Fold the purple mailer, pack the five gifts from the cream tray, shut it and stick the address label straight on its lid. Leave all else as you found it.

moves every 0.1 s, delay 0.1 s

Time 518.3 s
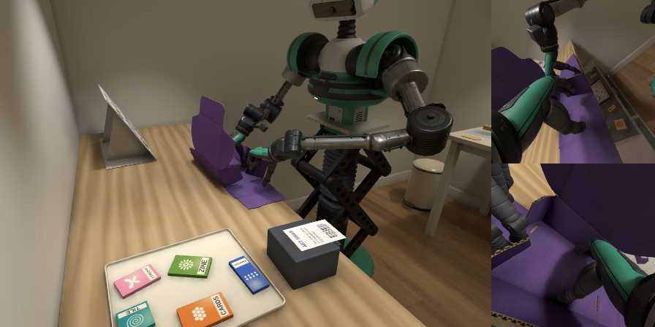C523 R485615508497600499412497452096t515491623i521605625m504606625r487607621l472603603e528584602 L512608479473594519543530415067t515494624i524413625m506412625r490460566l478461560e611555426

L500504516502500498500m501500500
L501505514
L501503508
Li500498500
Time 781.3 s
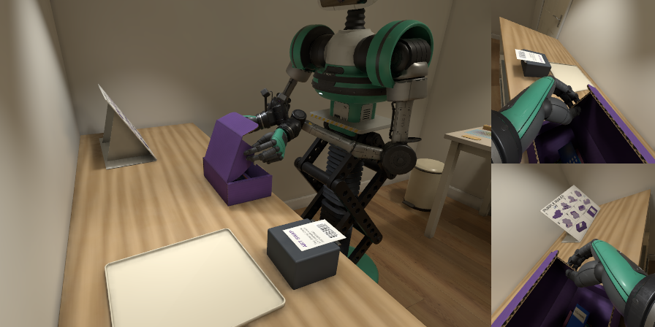C523 R481582501430539440434499575000t517539624i524554625m507553625r490541557l478542552e538580593 L505583454411540479478501597000t517462624i525446625m506449625r490458557l478458551e620586464

R508521501501498498500 L505520506501503499500
R507522501 L505521505i497514494r500499500
R505517501t499517492i496488495m499493496r500502499 L504516504
R503510499501498499500
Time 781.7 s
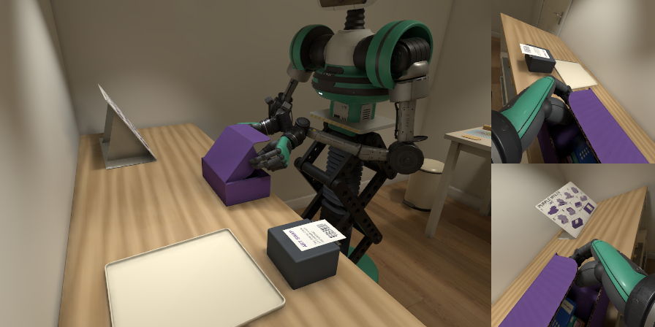C523 R484590503431540439434500575000t517539624i524554625m507552625r490542556l478542551e541580596 L509591455410540480479500598000t516462624i524447625m506450624r490457556l478458551e625586463

L498503503i497512495m500506497
hold
hold
hold
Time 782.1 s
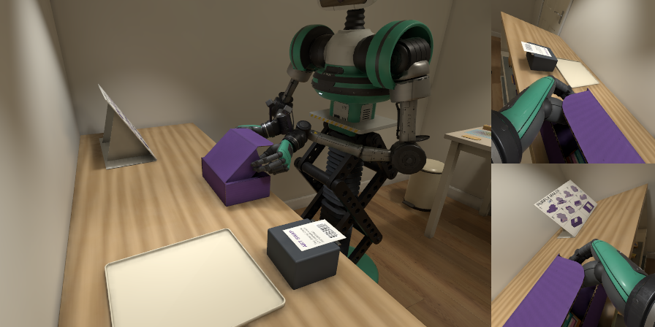C523 R484591503431540439433500575000t517539623i523554625m507552624r490543556l478542551e541580596 L509591455410540480479500598000t516462624i524447625m506450625r490457556l478458551e625586463

L498500503500502499500t499491497i498507498m500503499
L498498503t499500500i500501500m499500500
Lt500501500i500499500m500499500
Rt498517493 L499499503t500501500i500499500m500498500
L506499505t500502499i500499499m500498499
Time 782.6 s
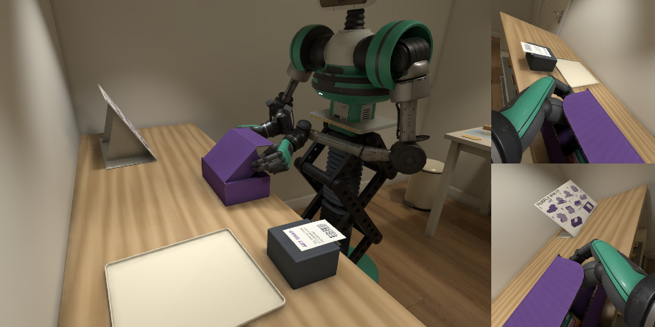C523 R484591503431540439433500575000t516539623i523553624m507552624r490543556l478542551e541580596 L509591456411541481480501598003t516464624i525443626m506448625r490457556l478458551e625586463

L514497507t500503500i500499499m500497500
L519494504499502498500t500509500i500493499m500488500r500502503l500501503
L521491496498505496500t499513501i501486499m500483501r500503504e520492484
Ri498490496m499494497 L520487484497508493500t499517500i499480498m500479500r500502506l501502506e523487471
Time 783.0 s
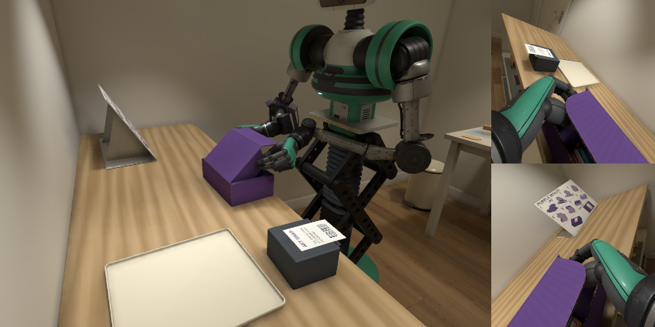C523 R484591503432540439433500574000t515539623i523552624m507552624r490543556l478542551e541580596 L515589457411542483482502598015t516469624i525438625m506440625r490458558l478459552e632584460

L517484476495510490500t499515500i498483500m500483500l500501503e521483465
L504482479494512489500t500509500i498491501e508486468
L490484485494512488500i499498501m500496500r500500502l500500502e492492473
L482485490494512488500r500500502e481497478
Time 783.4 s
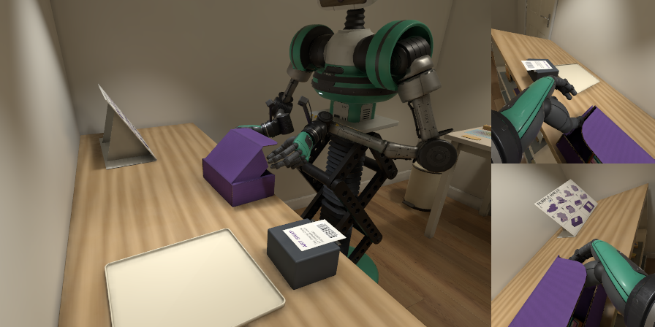C523 R485591502432540439433500574000t515539623i524553624m506552624r490543556l478542551e541580596 L519582449417556495501511599051t515486624i523419625m506420625r490460563l478460556e636578447

L480487494494513488500r500500502
L482487495494513488500r500500502l501500502
L484487495493512488500
L487487496494512488500
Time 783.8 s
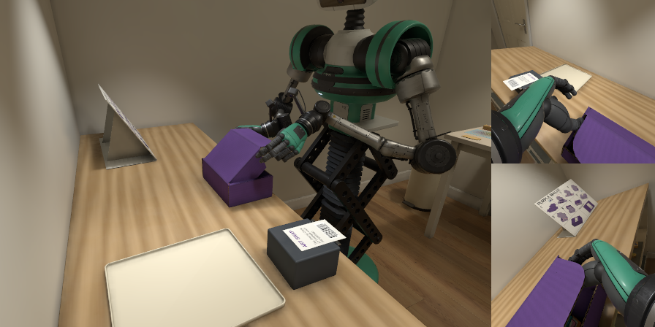C523 R484591502432540439433500574000t516539623i524553624m506552624r490543556l478542551e541580596 L512577447427568503520517596051t514487624i523420625m506420625r490460565l479460559e626577439

L490487496494512488500t502500500l500501501
L493487496494513488500t503499500
L495487497494513488500t503499500
Rt498518493m499495498 L497487498494512488500
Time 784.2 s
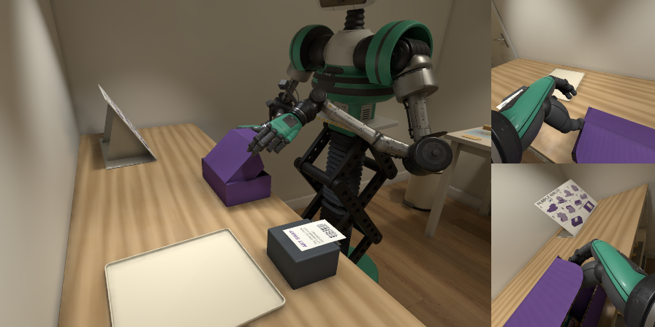C523 R484591502432540439433500574000t516539623i524553624m506552624r490543556l478542551e541580596 L509572446444583509545520587052t514487624i523420625m506420625r490460566l478461560e619573431

L499488500494512488500e484487483
L501489506494513488500t500499500
L502490511493513488500t499500500
L501492518493512489500
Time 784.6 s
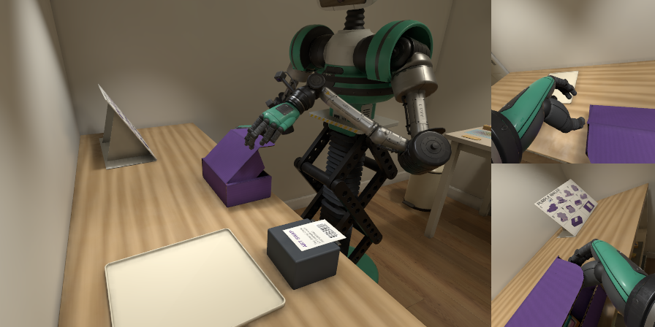C523 R484591502432540439433500574000t515539624i524552624m506552625r490543556l478542551e541580596 L510568448460591510562519576051t516486624i523420625m506420625r490460566l478461560e611568425

L500494524492512490500
L497496529492513490500
L493496531492513490500
L489497533492513490500
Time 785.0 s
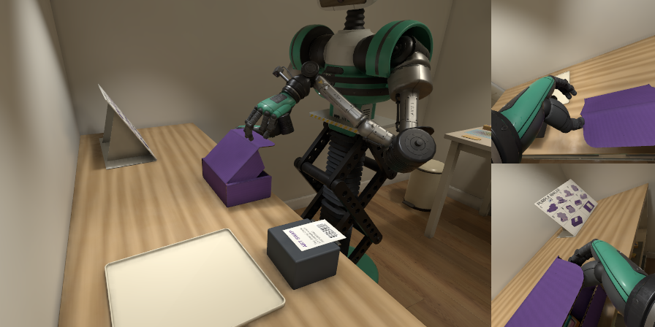C523 R484591502432540439433500574000t515539624i524552624m506552625r490543556l478542551e541580596 L510566458476597505577517561051t515486624i523420625m506420625r490460566l478461560e598567427

L486498534492512490500
L484499536493510492500e459493516
L482501539495508495500e462493519
L481502543498505497500
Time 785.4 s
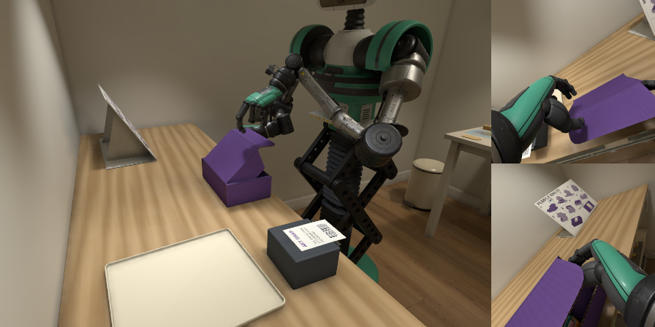C523 R484591502432540439433500574000t515539624i524552624m506552625r490543556l478542551e541580596 L503566475489599496589511545051t515486624i523420625m506420625r490460566l478461560e580564434

Rt498519492 L481504545499502498500
L482507540e474496525
L485510532501501500500e480490512
L490513517503500496500e488488501
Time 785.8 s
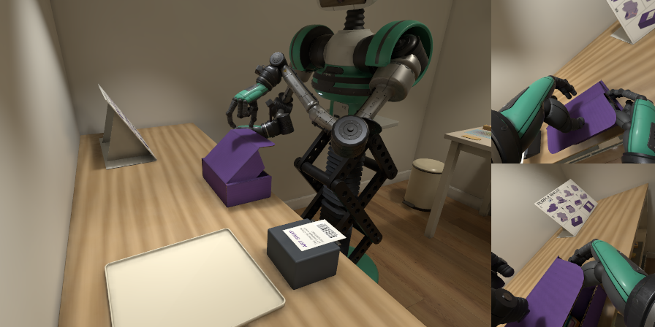C523 R484591502432540439433500574000t515539624i524552624m506552625r490543556l478542551e541580596 L496569492492600495590510543051t515486624i523420625m506420625r490460566l478461560e568562444

L495515504505500492500e493490495
L497515498506500490500e496490493
L497513497506500489500e495491494
L497507498504500493500e496493497
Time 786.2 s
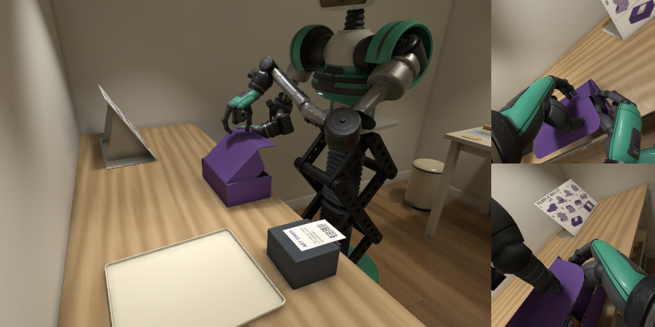C523 R485591502432540439433500574000t515539624i524552624m506552625r490543556l478542551e541580596 L495574493504600501590496543051t515486624i523420625m506420625r490460566l478461560e565557442

Rt497516494i498492497m500497499 L499504499
Rt497513494i498493497m501498499
Rt497516493i498492496m500497498 L500501499500500500500t500498500
Rt497514494i498493497m500498499
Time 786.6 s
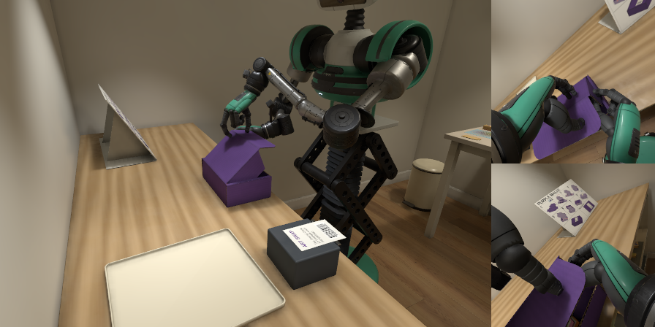C523 R485591502432540439433500574000t515538624i524553624m506552625r490543556l478542551e541580596 L494575493508600504590491543053t515488624i523420625m506420625r490460566l478461560e565557442

Rt497509496i499495498m500499499 L500501500t499497500
R499499500t499503499i499498500m500499500
R499498500t500499500i500501500m500501500
Rt500499500 Lt500497500
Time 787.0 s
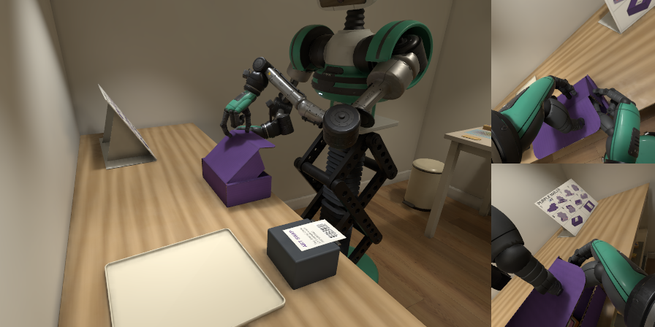C523 R484591502432540438433500574002t514536624i524554624m506553625r490543556l478542551e541580596 L494575493509600504590490543052t515487624i523420625m506420625r490460566l478461560e565557442

R501498500t500499500i500502500m500502500 Lt500497500
R508497504t500498500i500503500m500503500
R515497509t500495500i500507500m500508500r500499501l500499501e502497510 Lt500496500
R514496515501497499500t501487500i500512500m500514500r500499502l500498504
R508497520501494499500t501483500i500517501m500517500r500498506l500499503
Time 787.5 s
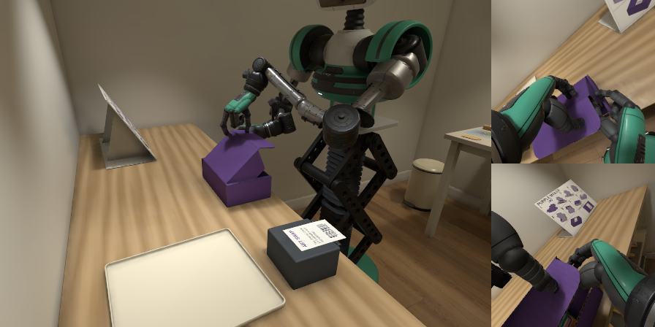C523 R488590505433540438432500573011t514533624i524558624m506559625r490542556l478541552e541578601 L494575493509600504590490543051t515486624i523420625m506420625r490460566l478461560e565557442

R496497527501489498500t500482500i500519501m500519500r500499504l501499505
R487496531502485498500t500482501i500519501m500518501r500497504
R483497525502482498500t500482500i500518500m500518500r500498503l501499504 Lt500499500
R482501514502481499500t500482500i500518500m500518500r500499503
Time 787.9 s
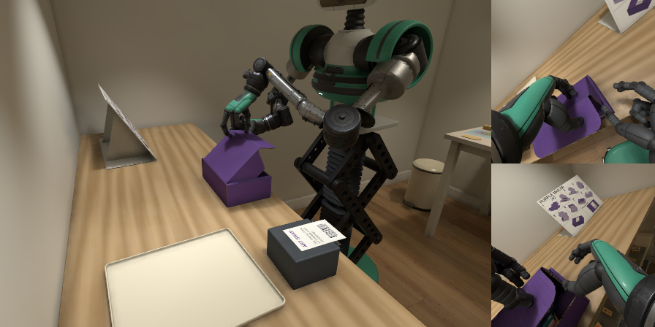C523 R486589517449544426418500557062t515508625i524585626m506585626r490539562l479539557e536563621 L494575493508600504590491543049t515485624i523420625m506420625r490460566l478461560e565557442

R482503505502481499500t500482499i500517500m500518500r500500502l500500502 Lt501500500
R481504501502482499500t500486499i500515499m500516500r500500502
R481505499501482500500r500501501
R481505498501481500500r500501501 Lt500501500
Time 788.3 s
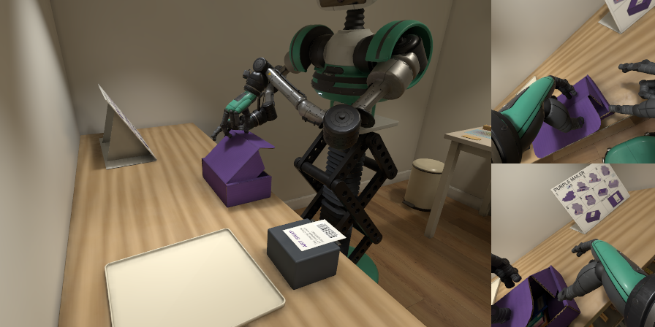C523 R479590517468546417406499535096t515489623i524604625m506604626r490539565l479539559e531548629 L494575493508600504590491543050t515485624i523420625m506420625r490460566l478461560e565557442

R481505498502481499500r500501501
R480505498502481499500t500499500
R480505498502481500500e495495499
R481505498502481500500 Lt500501500
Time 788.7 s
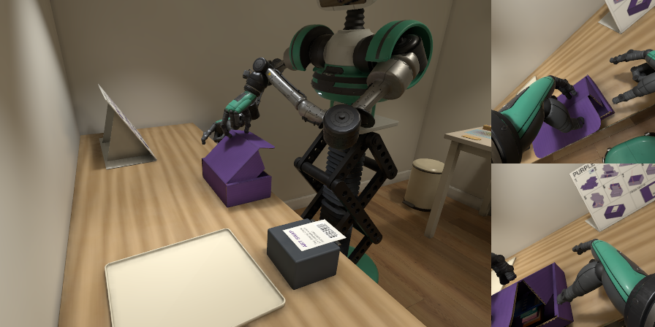C523 R471593516497549413400500504096t515487623i524604625m506606625r490540566l479539559e527542631 L494576493508600504590491543050t515485624i523420625m506420625r490460566l478461560e565557442

R484506496501481500500
R485506494501481500500
R488507493501481500500
R490508492501482501500
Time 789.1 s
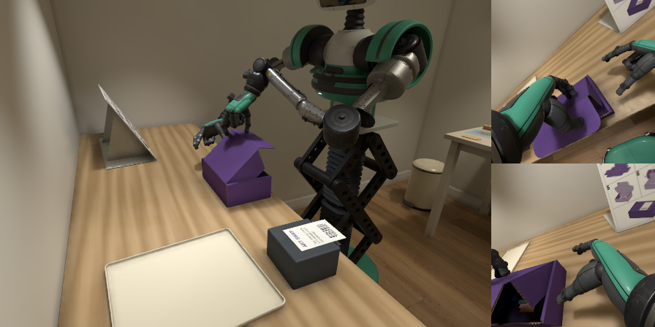C523 R466596514522550416403500475096t515488623i524604625m506606625r490540566l479539559e520539626 L494575493508600504590491543051t515486624i523420625m506420625r490460566l478461560e565557442

R493509490501482501500
R496509489502481501500
R496510489502481501500
R497510488501481500500
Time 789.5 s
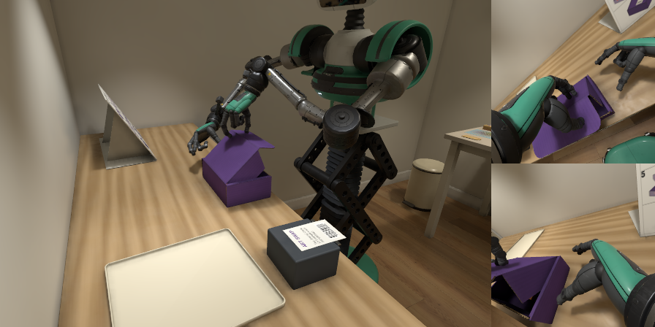C523 R465600510543552426414500449096t515488623i524604625m506606625r490540566l479539559e510538617 L494575493508600504590491543051t515486624i523420625m506420625r490460566l478461560e565557442

R497510487501481500500
R498509486501483501500 Lt499501500
R503507484501486501500
R507504481501490501500
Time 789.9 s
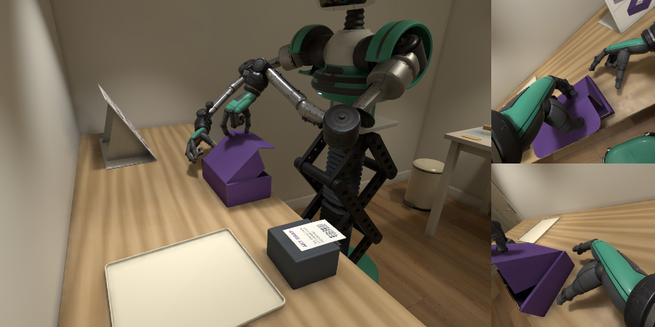C523 R465604505559552439428500431096t515488623i524604625m506606625r490540566l479539559e504541604 L494576493508600504590491543051t515486624i523420625m506420625r490460566l478461560e565557442

R512502480
R515500481500499500500
R516499488
R513499497
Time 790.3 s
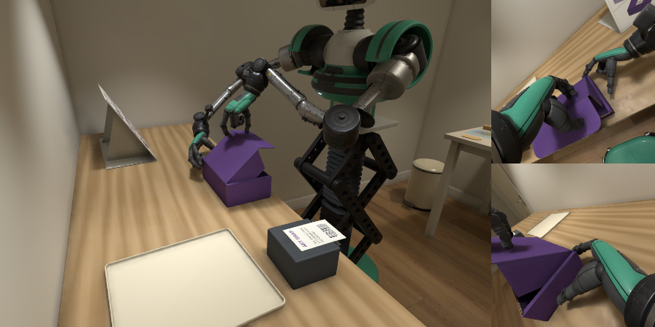C523 R470604497563553443433500426096t515488623i524604625m506606625r490540566l479539559e503542600 L494576493508600504590491543052t515487624i523420625m506420625r490460566l478461560e565557442

R508500502 Lt500499500
Ri500501500
Lt501498500
Ri500501500
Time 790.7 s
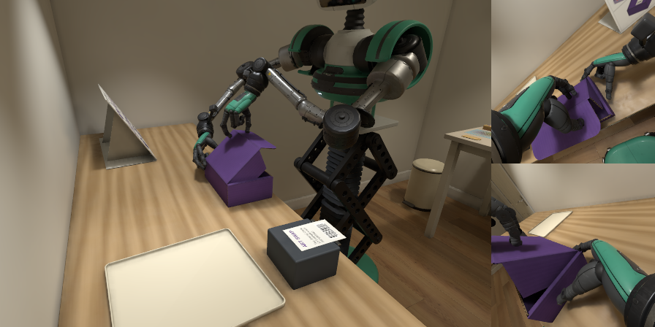C523 R473604497563553443433500426096t515488623i523606624m506606625r490540566l479539559e503542602 L494575493509600504590491543053t514488624i523420625m506420625r490460566l478461560e565557442

L500501499499500501500t502498500
L502504500497501506500t502497500
Ri500499500 L503508501495501512500
L502511500494501513500
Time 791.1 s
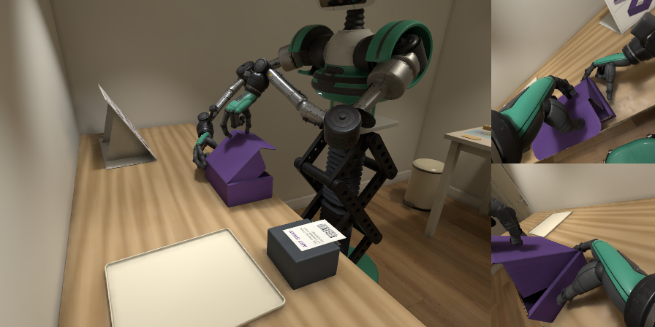C523 R473604497563553443433500426096t515488623i523606624m506606625r490540566l479539559e503542602 L495577493503600501591497542052t515487624i523420625m506420625r490460566l478461560e567558440

L500512499494501512500
L496513498496500509500
Ri501501500 L494513497498500505500
L493514496t500496499
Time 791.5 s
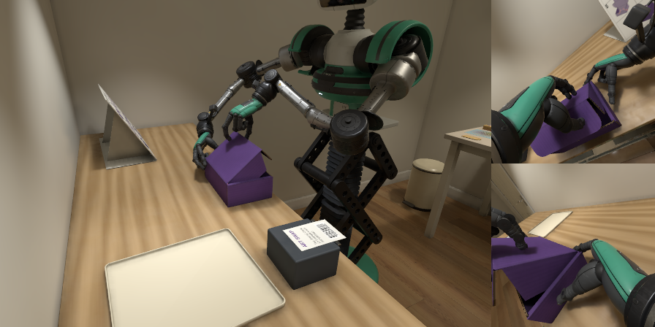C523 R473604497563553443432500426096t515488623i523605625m506606625r490540566l479539559e503542602 L493581492488599494590514541053t516488624i523420625m506420625r490460566l478461560e570560438

Ri501502499 L493514496
L494514497499500502500t500493500
Ri501499500 L497514498498500503500t500491500
L499510498499500503500
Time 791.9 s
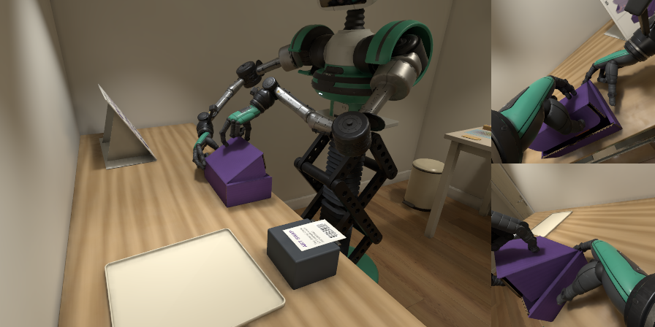C523 R472604497562553443432500426096t515488623i523607624m506606625r490540566l479539559e503542602 L491587492486599493590516541056t515491624i523420625m506420625r490460566l478461560e572561438

Lt500489500
Ri501499500 Lt500489500
Lt500488500
hold
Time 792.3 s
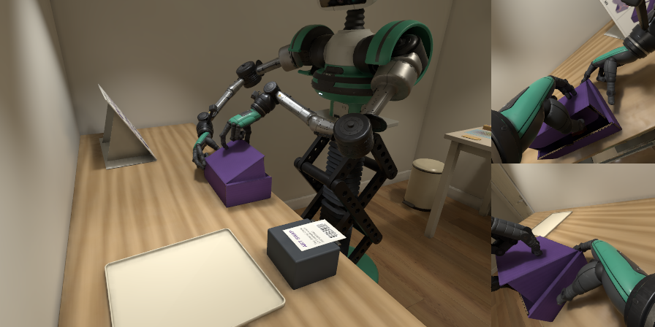C523 R472604497562553443432500426096t515488623i524606624m506606625r490540566l479539559e503542602 L492588492485599493590517541053t515488624i523420625m506420625r490460566l478461560e573562438

Ri501498500 Lt501489500
hold
hold
hold
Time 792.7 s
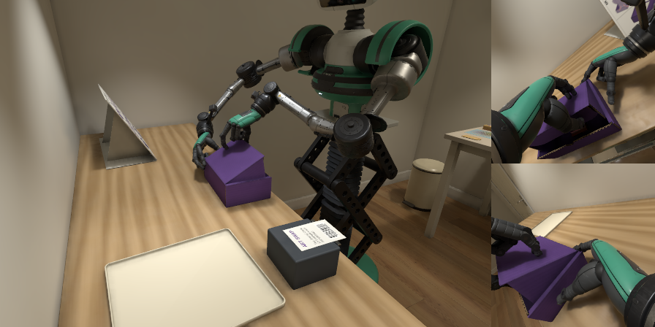C523 R472604497562553443432500426096t515488623i523606624m506606625r490540566l479539559e503542602 L492588492484599493590517540051t515486625i523420625m506420625r490460566l478461560e573562438

hold
L499501499499499501500
L503505499497500507500
L507509500495502512500
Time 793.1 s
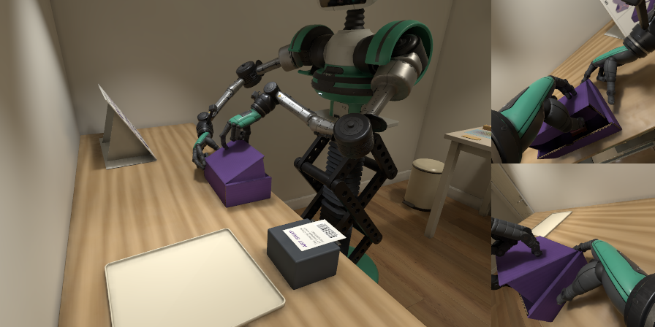C523 R472604497562553443432500426096t515488623i524606624m506606625r490540566l479539559e503542602 L492588492483598492589519541050t515485625i523420625m506420625r490460566l478461560e574562438

L509511502494502512500t501493499e511504493
Ri501500499 L509512503496500509500e508503497
Ri501502499 L505508502498500505500t500496499i500502500
Ri501503498 L502504501499500502500t500497500m500504500
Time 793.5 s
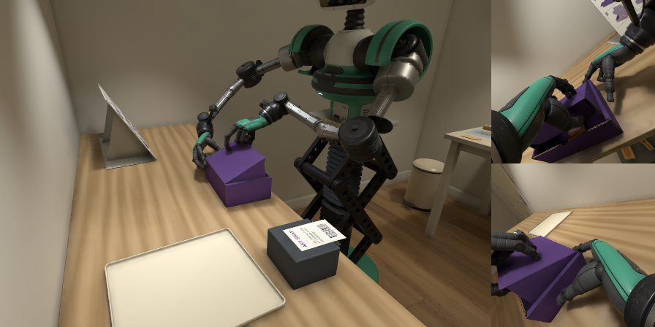C523 R473604497563553443432500426096t515488623i524603625m506606625r490540566l479539559e503542602 L495592492468594486586535538050t515482624i524418625m506417625r490460566l478461560e577564436

Ri501504498 Lt500498500
Ri501505498 Lt500498500i500504501m500505500
Ri501506497 Lt500498499m500506499
Ri501506497 Lt500498500i500504500
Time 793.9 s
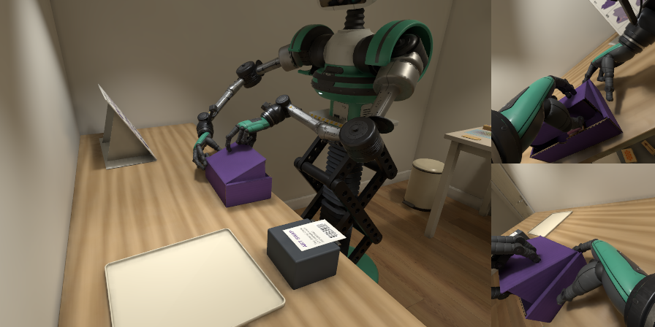C523 R473604497563553443432500426096t515488623i524605625m506606625r490540566l479539559e503542602 L495592492467593485585536537052t515485624i524419626m506418626r490460566l478461560e577564436

Ri501506497 Li500505500m500506499
Lt500497500i500505499m500507499
Ri500504498 Lt500498500i500503500m500505499
Ri499500500 L502500499502500496500
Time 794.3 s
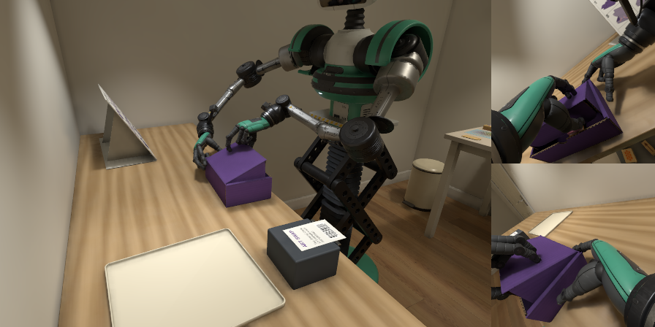C523 R473604497563553443433500426096t515488623i525607624m506606625r490540566l479539559e503542602 L495592492467593485585536537052t515487625i524420626m506419626r490460566l478461560e577564436

L504499499504501490500i500502500
L505498499505501486500i500502499
Ri500501500 L506498499506501485500
L505499500507500485500
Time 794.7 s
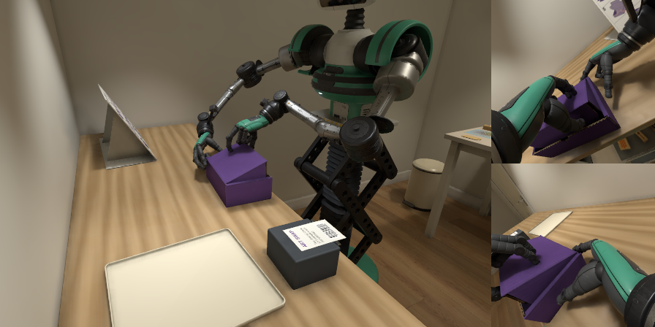C523 R473604497563553443433500426096t515488623i524605625m506606625r490540566l479539559e503542602 L497591492480598491590522538056t515489625i524420625m507418625r490460566l478461560e576563436

L504502501506500485500t500495499m499506499
R499500501500501500500 L504506501505500487500i499500500
R499500502500502500500 L505509500504500491500i500498500
R499500503500503500500 L506511499503500494500
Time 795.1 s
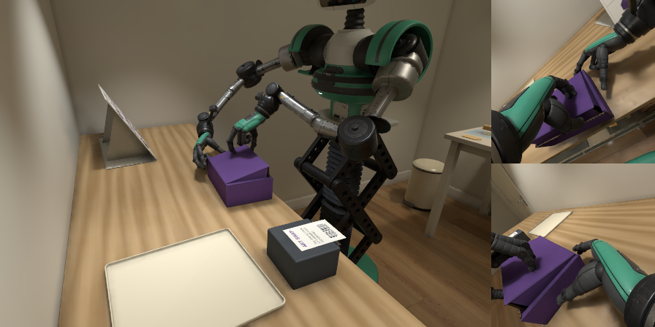C523 R472604497562553442432500427096t515488623i524606624m506606625r490540566l479539559e504542602 L499593493499600499592501538050t515485624i524421625m506420624r490460566l478461560e575563437

R499499504500504500500 L505512498502500495500t500501500m500503500
R499499503 L504510498t500503501i500499501m500501501
Lm500498501
Li499501501m500496501
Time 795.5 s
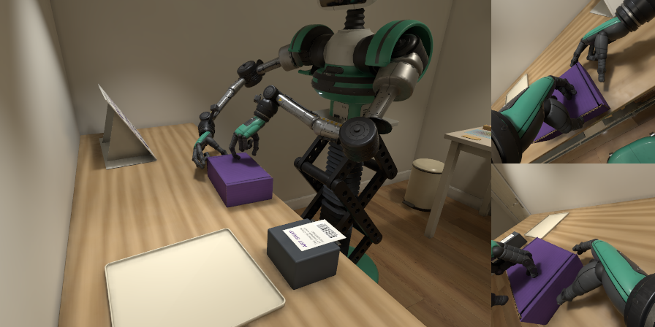C523 R472604499560553440429500430096t515488623i524606624m506606625r490540566l479539559e504541604 L501597493505600502592495538052t515486624i524417625m506423625r490460566l478461560e577564437

Li499502500
hold
Li499502500
Rt500501500i500497501m500499500 Lt500499500i499501500m500501500
R497498504t500505501i500492501m500495500 L500498499t500494500i500506500m500506500
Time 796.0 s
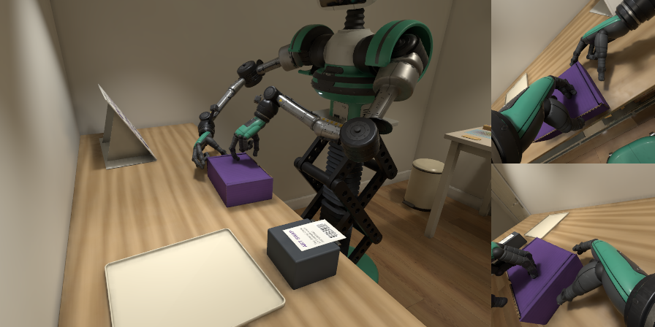C523 R472604499560553440429500430096t515488623i524605624m506606625r490540566l479539559e504541604 L501597493505600502592495538054t515487625i524418626m506419625r490460566l478461560e577564437

R491496511t500506501 L500492499t500488500i500511500m500512500e495496498
R488493515500500502500t500508501i500495500m500495500 L500488498500499501500i500512500m500507500e496495496
R490491515500498504500i500495500m500495500 L501488495499500502500t500496500i500506500m500506500
R494488512499495507500i500495500m500495500 L501489490498500505500m500501500
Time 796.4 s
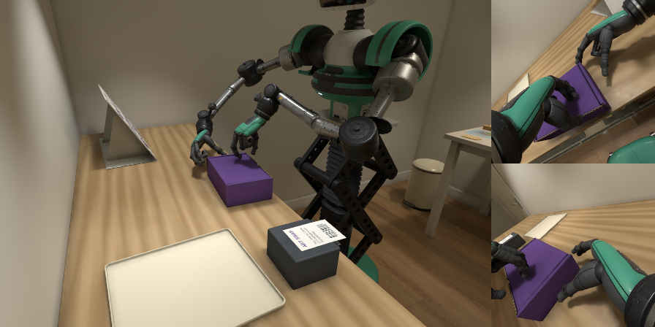C523 R468602503559554440429499429090t515494624i524597625m506601625r490540566l479539559e505540607 L501594492504600501592496539033t515477625i524429626m506429626r490460566l478461560e576563435

R497487510498493510500i500495500m500495500 L503492484496500509500t500494499i500504499m500505499r500500499l500500499
R500485508498491513500t500501499i500495500m500495500 L504495480496501511500t500498500i500502500m500501500r500500501
R501484507498490515500t500504500i500495500m500495500 L504495478495501512500t500494499i500504499m500503499r500500499
R501484507498490515500t500505500i500495500m500495500 L504496477495501512500t500501500i500499500m500499500r500500501l501500500
